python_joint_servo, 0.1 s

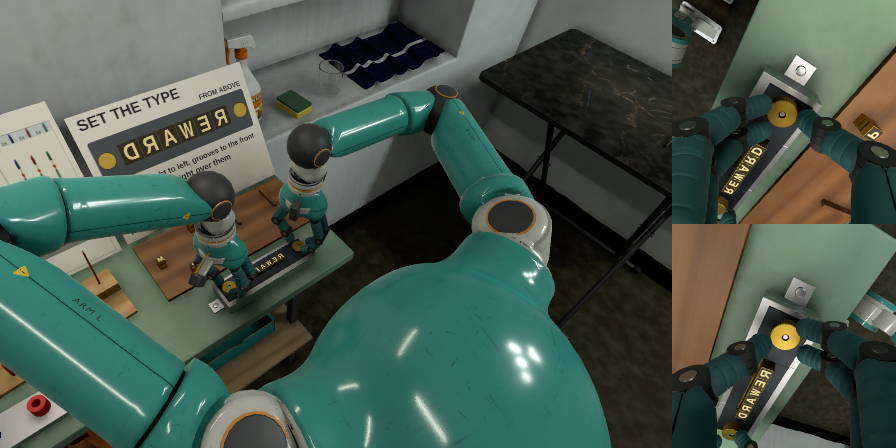R joints 105 58 -63 125 91 -93 -118, 405 -89 818, -1 4 -100, -88 -48 -2, 18, tips 0 -18 145, 12 17 147, -12 17 147. L joints 143 58 -108 125 -76 61 117, 404 74 816, 1 -4 -100, 88 48 -1, 18, tips 0 18 146, 12 -17 146, -12 -17 146. Torso joints 336. Base. Camera -25 274 1540, 44 -47 -76, -64 -76 10
right.servo_j([1.833, 1.018, -1.093, 2.182, 1.597, -1.627, -2.064])
right.gripper.move(0.018)
right.move_thumb(0.000, -0.018, 0.145)
right.move_index(0.012, 0.017, 0.147)
right.move_middle(-0.012, 0.017, 0.147)
left.servo_j([2.491, 1.011, -1.882, 2.176, -1.335, 1.067, 2.046])
left.gripper.move(0.018)
left.move_thumb(0.000, 0.018, 0.146)
left.move_index(0.012, -0.017, 0.146)
left.move_middle(-0.012, -0.017, 0.146)
torso.move(0.336)
base.move(0.000, 0.000, 0.000)

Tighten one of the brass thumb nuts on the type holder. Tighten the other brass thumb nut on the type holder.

right.servo_j([1.829, 1.017, -1.091, 2.186, 1.589, -1.626, -2.579])
right.gripper.move(0.019)
right.move_middle(-0.012, 0.018, 0.147)
left.servo_j([2.528, 1.000, -1.931, 2.170, -1.309, 1.029, 2.539])
left.gripper.move(0.019)
left.move_thumb(0.000, 0.018, 0.145)
left.move_middle(-0.012, -0.018, 0.147)
